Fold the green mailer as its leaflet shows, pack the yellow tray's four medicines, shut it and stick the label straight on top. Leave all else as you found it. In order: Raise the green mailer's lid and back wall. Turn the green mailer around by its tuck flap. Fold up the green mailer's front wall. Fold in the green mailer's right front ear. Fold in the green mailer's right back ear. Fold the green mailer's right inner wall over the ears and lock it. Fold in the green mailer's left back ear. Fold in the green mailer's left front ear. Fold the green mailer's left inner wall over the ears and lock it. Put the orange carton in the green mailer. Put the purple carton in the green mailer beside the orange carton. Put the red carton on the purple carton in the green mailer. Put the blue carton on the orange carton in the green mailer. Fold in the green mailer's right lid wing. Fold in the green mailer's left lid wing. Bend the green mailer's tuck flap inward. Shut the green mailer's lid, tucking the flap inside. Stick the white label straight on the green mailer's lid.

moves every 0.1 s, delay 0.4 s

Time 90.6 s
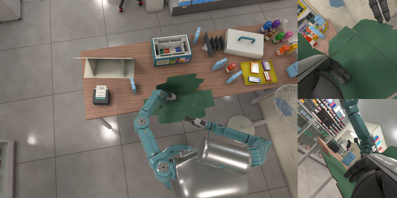C573 R582870318448581527428441536060t515509624i521584625m504584626e687824270 L545870360500600500403500477060t516493624i522418625m504417625e491796300

Lt497495500i498495500
Lt497495500m499495501
R500501504 Lt497495500i498495500
R500501505 Lt496494500m499495501
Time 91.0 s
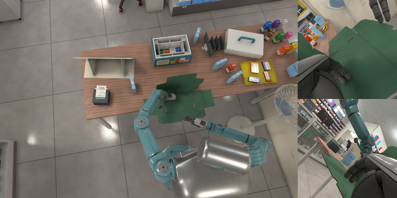C573 R582870318448581527428441536060t515509624i521584625m504584626e687824270 L545870360501600500403501477060t516492624i522417626m504417625e491796300

Lm499494501
hold
Li499496500
Lt496494500
R499501504 Lt495493500
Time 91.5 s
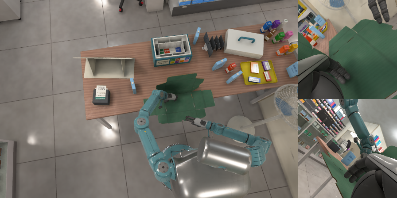C573 R582870318448581527428441536060t515509624i521584625m504584626e687824270 L545870360501600500403501477061t516492624i521416626m504416625e491796300

R499502508
R498503513
R497503518
R497502521
R497494520498502498500
R496485517497505496500 Lt494493501m500495502
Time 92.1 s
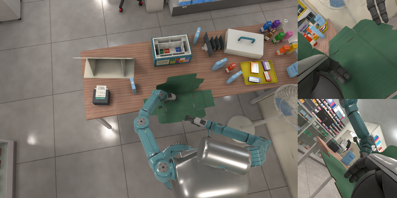C573 R581870320448581527428441536060t515509624i521584625m504584626e687824271 L545870360501600500403501477061t516492624i521415626m504415625e491796300

R496478515496507493500 Li500497500
R496474515495509491500t498505501e499484527 Lt494493500
R495475519493509490500t497508501 Lt496495500i501499500m501498501
R494479522492509488500t497510501 L498520496t499488499i501507500m501503500
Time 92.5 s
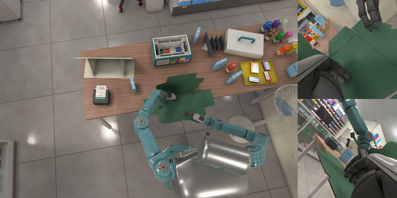C573 R581868327450582527427443539063t516506624i521584625m504584626e685823277 L545870360500600500403501476061t516491624i520415625m503415625e491796300

R493485524491509487500t497511500 Lt500478497i500515499m501507499
R493489526490508487500t498511500 Lt500471495i500519499m501509499
R493493529490507488500t498511500 Lt500472496i500518499
R493496529491507489500t499510500 Lt500479497i500515499m500505500
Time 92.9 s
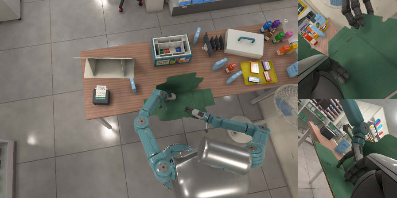C573 R580859333464590525427457553066t516503624i521584625m504584626e685817288 L545870361500600501403500476062t517491625i520413626m504415625e491796300

R494499525494504493500 Lt500487498i500509499m500501500
R496500520497501497500t500509500 Lt499495500i500503500m500495501
R498500512 Lt499500500i500501500m500493500
Lt499503501i501499501m500494501
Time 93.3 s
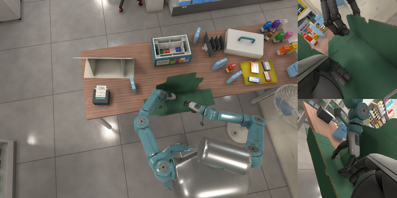C573 R578855342483598515428478566061t514508624i521584625m504584626e676812302 L545870361500600501403500476050t516486624i520418625m505424624e491796300

Lt499504501i501498501
Lt499505501i501497501m500498501
R498501505t500507499 Lt499506501i501495500m500497500
R498502512500499499500
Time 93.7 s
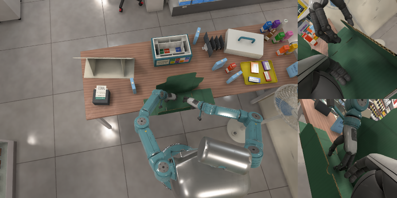C573 R578855348488599510429484568059t515510625i521584625m504584626e671809307 L545870361500600501403501477046t516482623i520422625m504420625e491796300

R498504519499497499500 Lt499507501
R496508523499498499500
R496511524499499498500t499506500
R496510520499500498500t498505500
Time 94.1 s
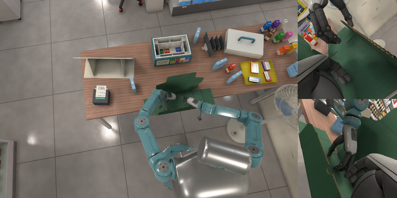C573 R578855349488599511429484568059t515510624i521584625m504584626e671809307 L545870361501600501403501476047t516482623i521422625m505419625e491796300

R497509515499500499500e492496506 Li500495501
R498509511t497505500
R498509510499500499500
R498511510t496506500
